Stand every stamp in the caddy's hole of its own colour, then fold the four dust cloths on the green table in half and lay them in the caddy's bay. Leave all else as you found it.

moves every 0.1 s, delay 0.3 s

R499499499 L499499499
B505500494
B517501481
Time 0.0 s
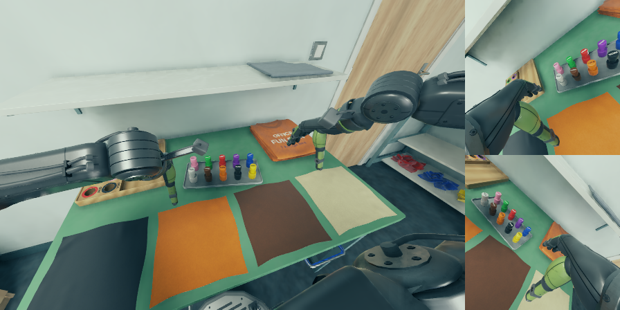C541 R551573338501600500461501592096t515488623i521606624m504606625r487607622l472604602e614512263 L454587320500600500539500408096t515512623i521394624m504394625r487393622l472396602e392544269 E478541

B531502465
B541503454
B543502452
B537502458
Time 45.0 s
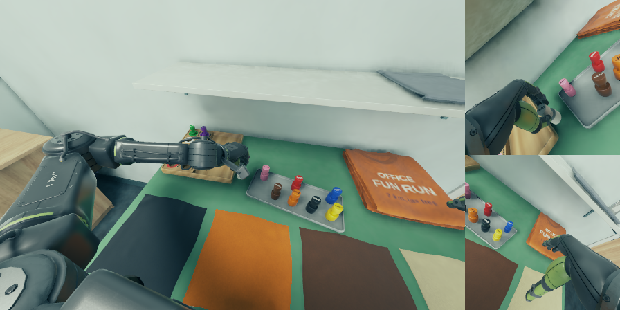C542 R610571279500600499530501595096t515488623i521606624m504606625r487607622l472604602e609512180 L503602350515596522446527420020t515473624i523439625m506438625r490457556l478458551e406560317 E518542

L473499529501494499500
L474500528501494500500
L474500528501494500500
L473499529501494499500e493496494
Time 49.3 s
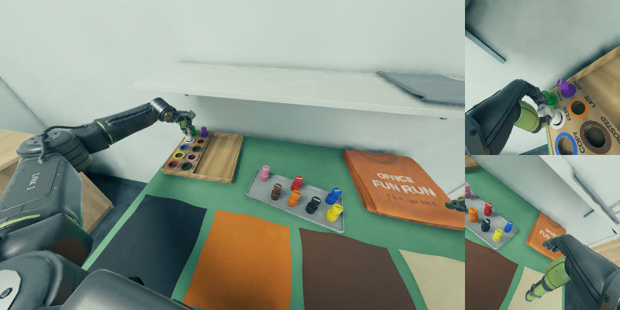C542 R610572279500600499530501595096t515488623i521606624m504606625r487607622l472604602e609512180 L440605413500598518487518403020t515474625i523440625m507438625r490457556l478458551e401557314 E518542

L500504499
L500504500
L500504500
L500505499
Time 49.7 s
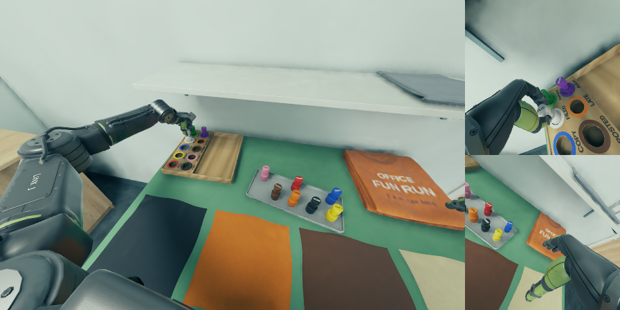C542 R610572279500600499530501595096t515488623i521606624m504606625r487607622l472604602e609512180 L440607413500598518487518403020t515474625i523440625m507438625r490457556l478458551e400558314 E518542

L500505499
L500503499
L500502499
Li500504499
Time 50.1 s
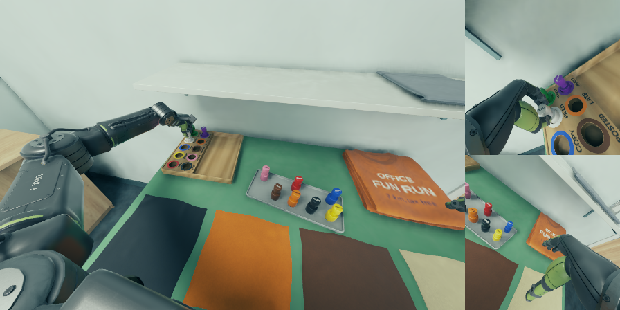C542 R610572279500600499530501595096t515488623i521606624m504606625r487607622l472604602e609512180 L440610413500598519487518403020t515474625i523440625m507438625r490457556l478458551e401559314 E518542

L500500499
L500501500
L500502500
hold
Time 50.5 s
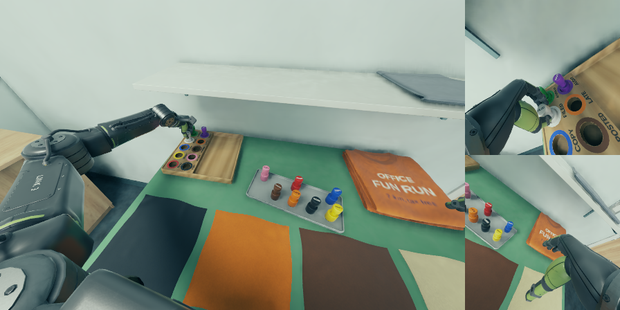C542 R610572279500600499530501595096t515488623i521606624m504606625r487607622l472604602e609512180 L440611413500598519487518403020t515473625i524440625m507438625r490457556l478458551e401559314 E518542

L500499499
hold
hold
hold
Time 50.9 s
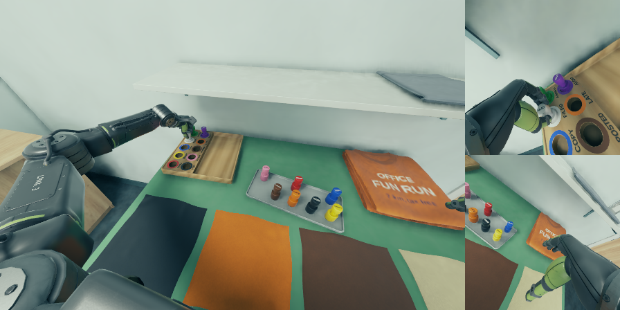C542 R610572279500600499530501595096t515488623i521606624m504606625r487607622l472604602e609512180 L440611413500598519487518403020t515473625i524440625m507438625r490457556l478458551e401559314 E518542

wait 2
Lt501489497i499503499m500507497
Lt500498500i500501500m500502500
Lt500502500i500498500m500499500
Lt500503500i500496500m500496500
Lt500506500i500491500m500493500r500500501l500500501
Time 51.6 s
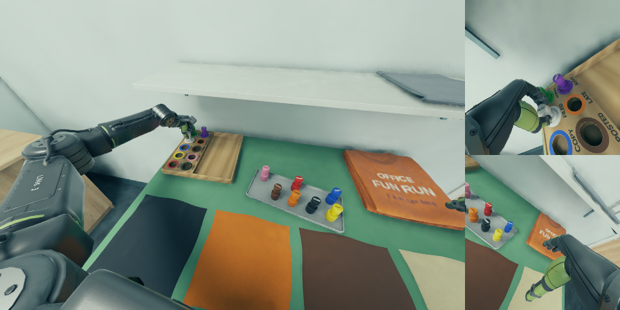C542 R610572279500600499530501595096t515488623i521606624m504606625r487607622l472604602e609512180 L440611413500598519487518403021t515474625i524439625m507437625r490457556l478458551e401559314 E518542

Lt500511499i500486500m500486499r500500503l501502503
Lt500507500m500489500r500501503l501502505
Lt500503500m500494500r500502506l500501503
Lt500499500r500501504
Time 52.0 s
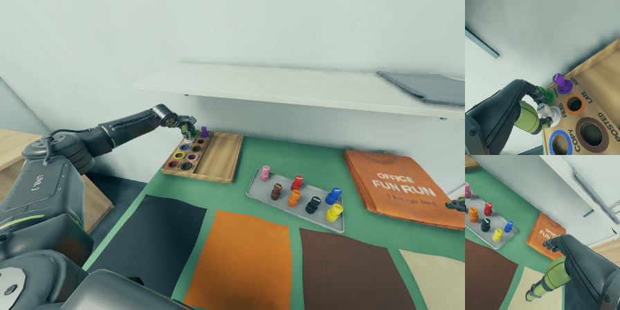C542 R610572279500600499530501595096t515488623i521606624m504606625r487607622l472604602e609512180 L440611413500598518487518403037t515481625i524430625m507429625r490457557l478459552e401559314 E518542

Lr499499503l500500502
L500498499r500500502
L500494499501500499500r500500502
L500490499503500499500l500500502
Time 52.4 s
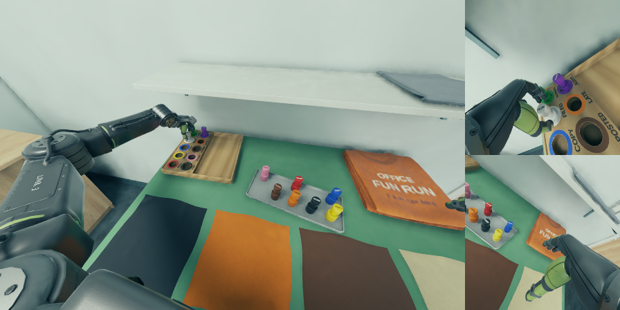C542 R610572279500600499530501595096t515488623i521606624m504606625r487607622l472604602e609512180 L440611413500598518487518403045t515483624i524424625m507423625r490459563l478460556e401559314 E518542

L499487499504500498500r500501501
L499486498504500498500r500501501
L499485498505501498500r500501501
L500487499505501498500l501501501
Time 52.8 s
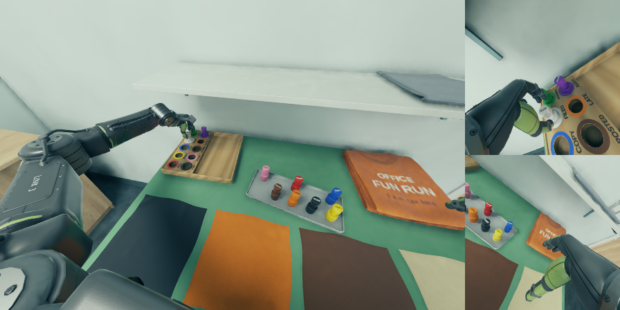C542 R610572279500600499530501595096t515488623i521606624m504606625r487607622l472604602e609512180 L440608413501598522487522403045t515483624i524424625m507423625r490459565l478460558e399559313 E518542

L500492499
hold
hold
L514499488500503500500
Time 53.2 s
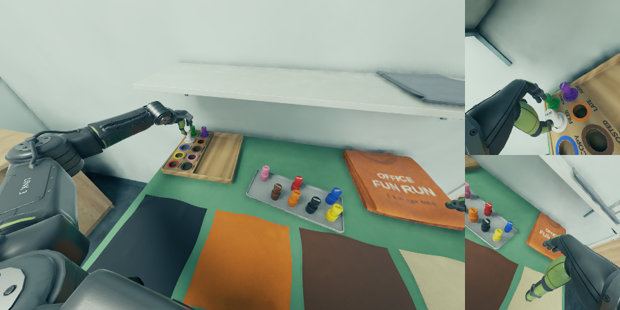C542 R610572279500600499530501595096t515488623i521606624m504606625r487607622l472604602e609512180 L440603413504596528487528405045t515483624i524424625m507423625r490460566l479461560e397558311 E518542

L528499477500506500500
L533499472500506500500
L533499472500506500500
L533499472499507500500e499499499
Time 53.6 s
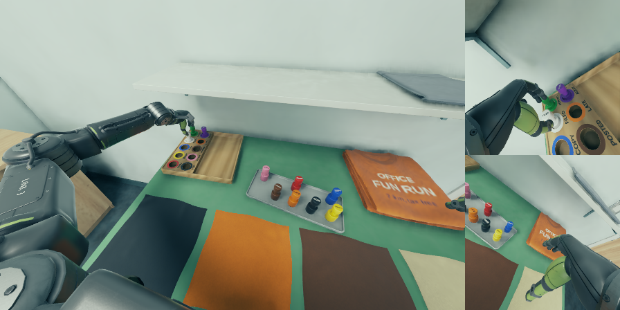C542 R610572279500600499530501595096t515488623i521606624m504606625r487607622l472604602e609512180 L447603408505596528483528406045t515483624i524424625m507423625r490460566l479461560e396558310 E518542

L534499472499507500500e501498501
L533499472500507500500e502498502
L533500472500507500500
L533498473500507500500
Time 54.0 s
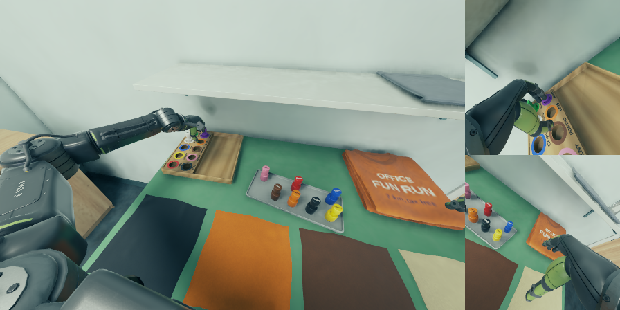C542 R610572279500600499530501595096t515488623i521606624m504606625r487607622l472604602e609512180 L459603398507596527475528407045t515483624i524424625m507423625r490460566l479461560e395559309 E518542

L533499473499507500500
L533499473499507500500
L533499472500507500500
L533499472500507500500
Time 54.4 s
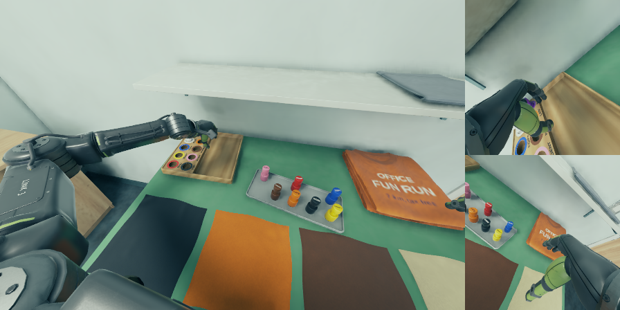C542 R610572279500600499530501595096t515488623i521606624m504606625r487607622l472604602e609512180 L476602385510596526465528411045t515483624i524424625m507423625r490460566l479461560e397559311 E518542

L533499473500507500500e514499510
L533498473499507500500
L533497473499507500500
L532497473499507500500
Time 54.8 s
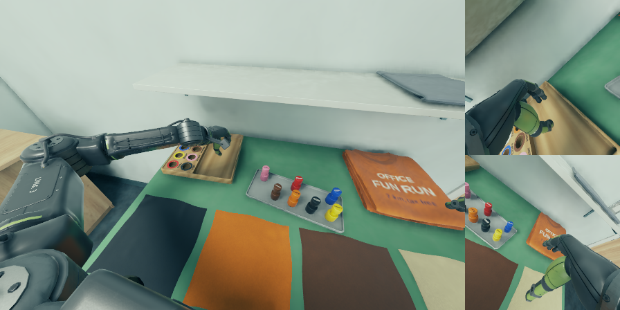C542 R610572279500600499530501595096t515488623i521606624m504606625r487607622l472604602e609512180 L491602373513596525456528415045t515483624i524424625m507423625r490460566l479461560e401560314 E518542

L532497473500507501500
L533497473500507501500e521500512
L533496473499507500500e523498512
L532496473499507500500e524499511
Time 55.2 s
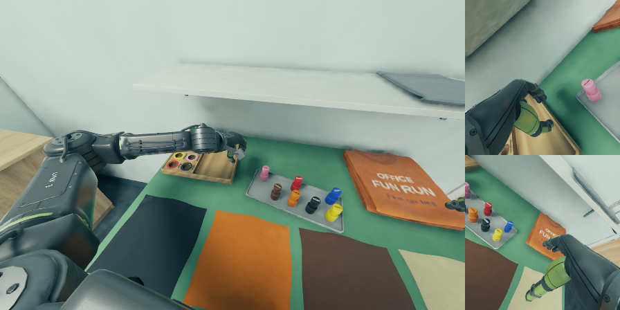C542 R610572279500600499530501595096t515488623i521606624m504606625r487607622l472604602e609512180 L505602361514596522447527420045t515483624i524424625m507423625r490460566l479461560e409561319 E518542

L532497473500507500500e527499511
L532497473500507500500
L532498472499507500500
L532495473499507500500
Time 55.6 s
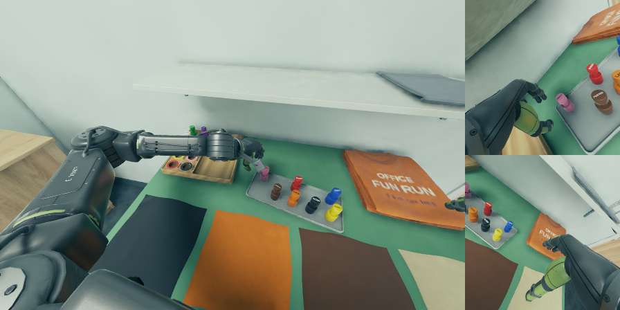C542 R610572279500600499530501595096t515488623i521606624m504606625r487607622l472604602e609512180 L520600350516597520438526426045t515483624i524424625m507423625r490460566l479461560e420560324 E518542

L532497473500507500500
L532497474500507500500
L530497475499507500500e531496504
L527497477499506500500
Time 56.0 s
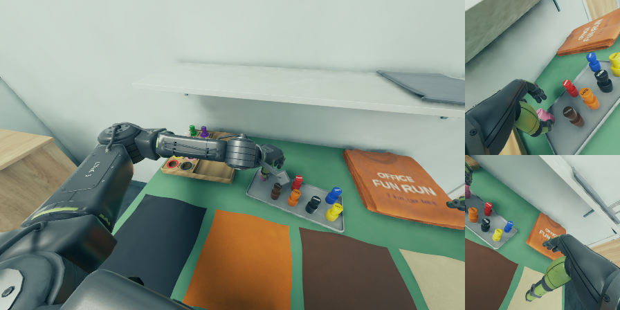C542 R609571279500600499530501595096t515488623i521606624m504606625r487607622l472604602e609512180 L535599338518597518431525432045t515483624i524424625m507423625r490460566l479461560e433560328 E518542

L524499479500505500500
L517507485500504500500
L510512491
L504516495500501500500
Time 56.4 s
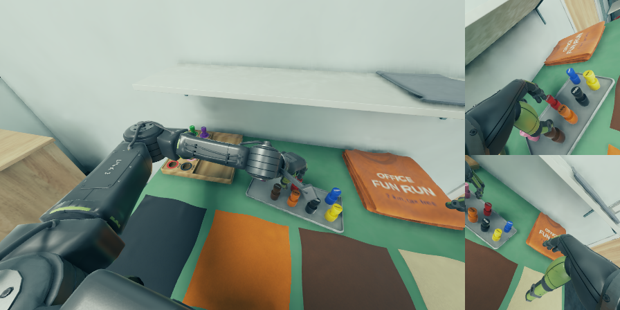C542 R609572279500600499530501595096t515488623i521606624m504606625r487607622l472604602e609512180 L547599328519597515425524439045t515483624i524424625m507423625r490460566l479461560e446560329 E518542

L500518498
L499517500
L499513500
L499510499
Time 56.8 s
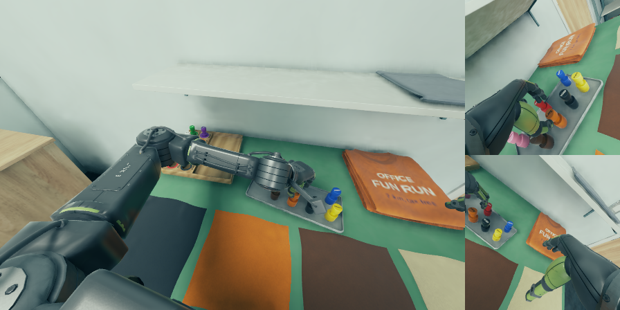C542 R609572279500600499530501595096t515488623i521606624m504606625r487607622l472604602e609512180 L550606325519597515423524441045t515483624i524424625m507423625r490460566l479461560e449565329 E518542

L499507500
L499503500
L499500500
Lt500495500i500505500m499505500
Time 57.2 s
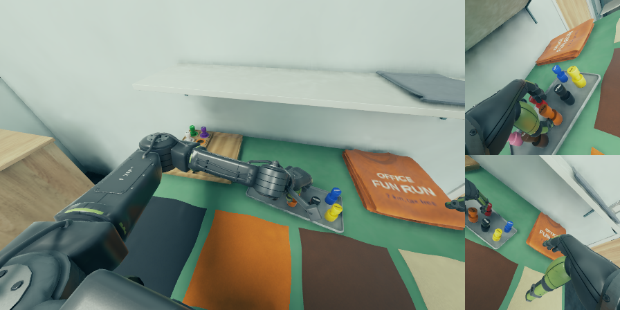C542 R609572279500600499530501595096t515488623i521606624m504606625r487607622l472604602e609512180 L551611326519597515423524440045t515483624i524424625m507423625r490460566l479461560e449568328 E518542

hold
Lt500495500i500505500m500505500
Lt500496500i500505500m500505500
Lt500496500i500505500m500505500
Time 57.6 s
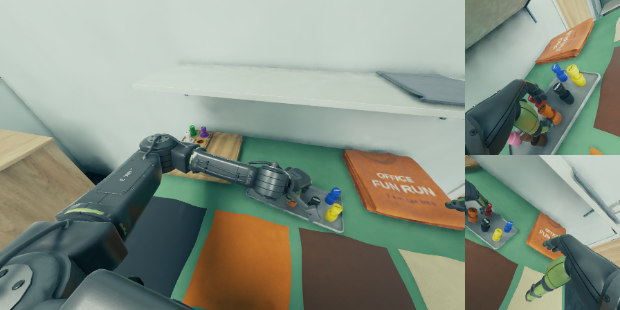C542 R609572279500600499530501595096t515488623i521606624m504606625r487607622l472604602e609512180 L551611326519597515423524440038t515480624i524427625m506427625r490460566l479461560e449568328 E518542

Lt500496500i500505500m500505500
Lt500496500i500505500m500505500
Lt500496500i500505500m500505500
Lt500498500i500505500m500505500
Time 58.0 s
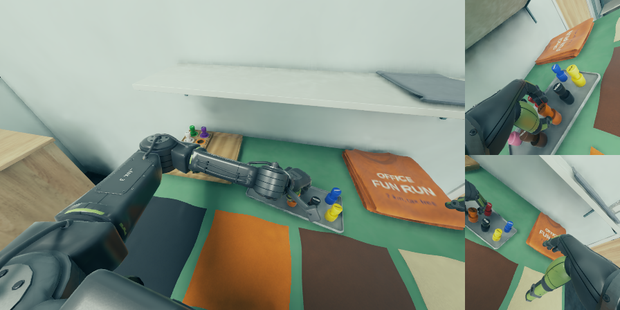C542 R609572279500600499530501595096t515488623i521606624m504606625r487607622l472604602e609512180 L551611326519597515423524440027t515475624i524433625m506433625r490460566l479461560e449568328 E518542

Lt500501500i500505500m500500499
Lt500494498i499502499m500502498
Lt501487497i499502499m500504498r500500498l500500498
Lm500505499r500500497l501500497
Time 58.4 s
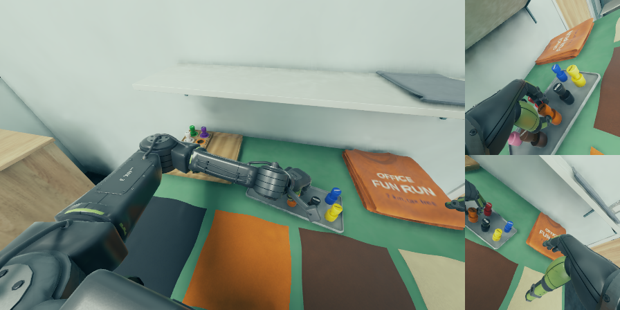C542 R609572279500600499530501595096t515488623i521606624m504606625r487607622l472604602e609512180 L551611326519597515423524441023t515475625i524438626m506436626r490460566l479461560e449568328 E518542

Li499504499r500500497
Lt501491498r500500497l501499497
Lt501490498i499505498m500506498r500500497
Lr500500497l500500498
